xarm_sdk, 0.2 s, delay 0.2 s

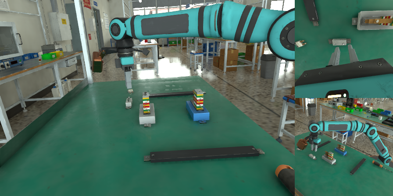R 945 -373 99, 0 0 -100, -38 92 0, 27. Base. Camera 714 396 314, 18 -93 -33, -98 -17 -6
arm.set_servo_cartesian([944.7, -372.6, 99.3, 179.9, -0.1, -157.5])
arm.set_gripper_position(205)
base.move(0.0, 0.0, 0.0)

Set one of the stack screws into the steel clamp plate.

arm.set_servo_cartesian([952.6, -376.3, 63.4, 180.2, 0.1, -142.0])
base.move(0.1, 0.0, 0.0)
